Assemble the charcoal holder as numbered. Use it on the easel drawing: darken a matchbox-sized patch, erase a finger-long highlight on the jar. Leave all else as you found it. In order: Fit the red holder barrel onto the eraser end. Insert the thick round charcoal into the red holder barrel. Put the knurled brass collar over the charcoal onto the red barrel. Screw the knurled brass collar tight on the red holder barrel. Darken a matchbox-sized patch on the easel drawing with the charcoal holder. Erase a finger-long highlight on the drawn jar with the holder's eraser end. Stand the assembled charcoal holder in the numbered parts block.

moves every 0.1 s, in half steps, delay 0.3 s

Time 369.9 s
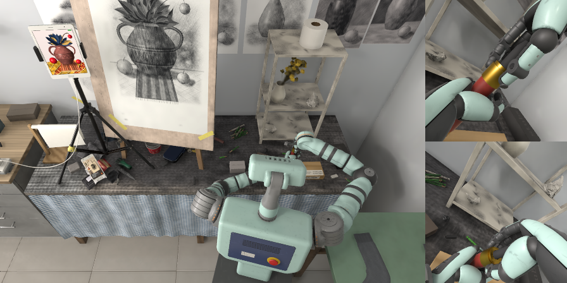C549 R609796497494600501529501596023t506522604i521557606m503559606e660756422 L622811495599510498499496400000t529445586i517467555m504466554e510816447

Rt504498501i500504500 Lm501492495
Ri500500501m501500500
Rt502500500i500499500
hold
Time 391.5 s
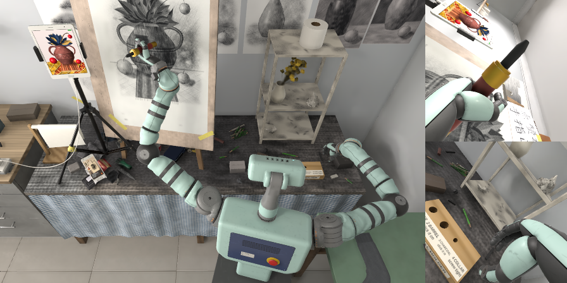C549 R648795483500600500483500598035t512516604i520563605m505563605e680759391 L437639505502406535590486458000t529445586i517467555m504466554e437728435

L504500518
L502498506
hold
hold
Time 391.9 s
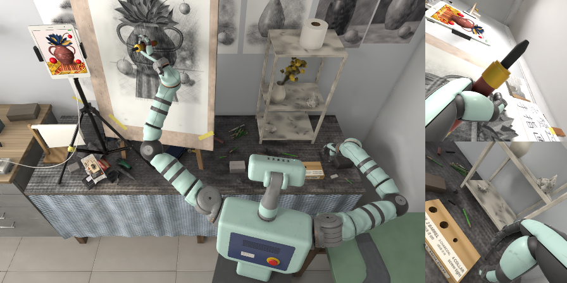C549 R648795483500600500483500598035t512516604i520563605m505563605e680759391 L438640511503408538592488462000t529445586i517467555m505466554e440727439

L504514502
L502530500i501492494
L500548500
L500562496
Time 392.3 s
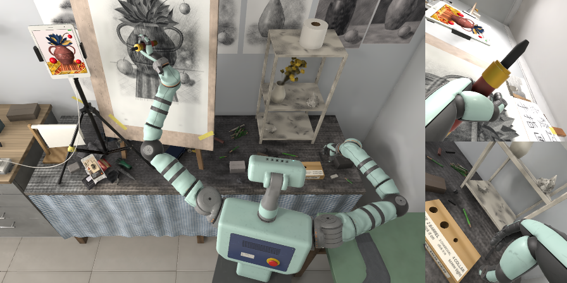C549 R648795482500600500483500598035t512516604i520563605m505563605e680759391 L438641511504408539592487462000t529445586i517467555m505466554e439727438

L500568496
L500564496
L500554498
L500538500
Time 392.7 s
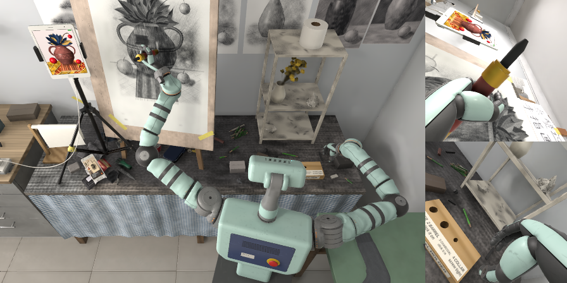C549 R648795482500600500483500598035t512516604i520563605m505563605e680759392 L438653509503408539591487462000t529445586i517466555m505466554e433732432

L502506504i500492493
L504476510
L504452512
L504434510e525480533
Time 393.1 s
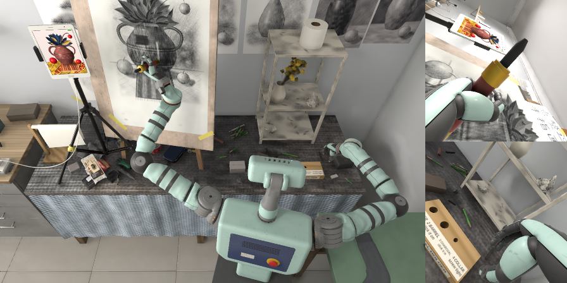C549 R648795482500600500483500598035t512516604i520563605m505563605e680759392 L437660508504408539591487462000t529445586i517466555m505466554e431733429

L506426510
L508426510
L506440508
L504458506i501493492
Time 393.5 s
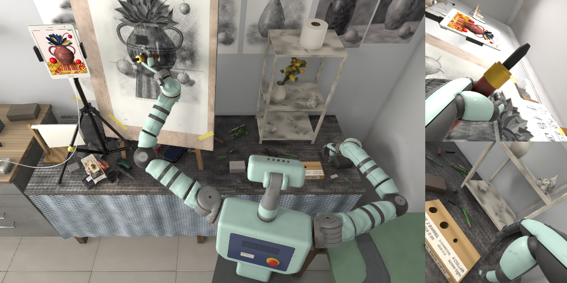C549 R648795483500600500483500598035t512516604i520563605m505563605e680759392 L437650511504409540591487462000t529445586i517466555m505467554e434731433

L502488502
L500520496i502493492
L500544494
L500560494
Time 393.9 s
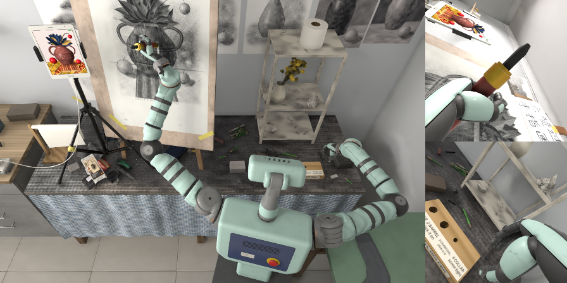C549 R648795483500600500483500598035t512516604i520563605m505563605e680758391 L438641512504409540592487462000t529445586i517466555m505467554e439727438

L500570494
L498570494
L500556496
L500540498
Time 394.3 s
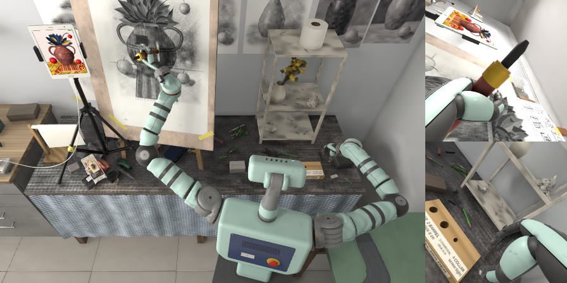C549 R649795482500600500483500598035t512516604i520563605m505563605e680759391 L438653509504408539591487462000t529445586i518467555m505467554e433731432

L500524498i500492493
L500510496
L498502482
L493500466
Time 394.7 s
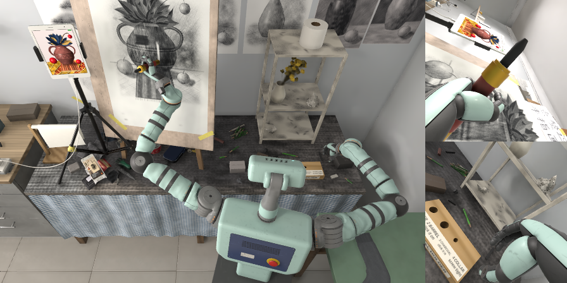C549 R648795482500600500483500598035t512516604i520563605m505563605e680759391 L437662508504408539591487462000t529445586i517467555m505467554e430733428

L485502446
L479506434
L481506444
L487504464
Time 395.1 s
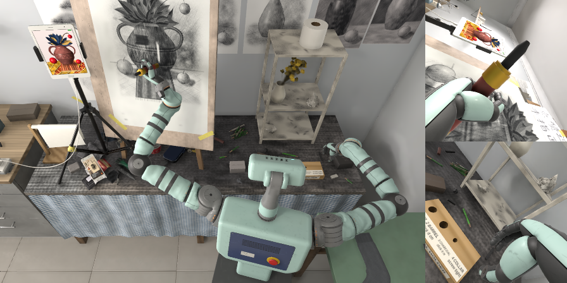C549 R649796483500600500483500598035t512516604i520563605m505563605e680758391 L436664503503408539591487461000t529445586i517467555m505466554e427733420

L494502484e496508490
Li502492493
hold
hold
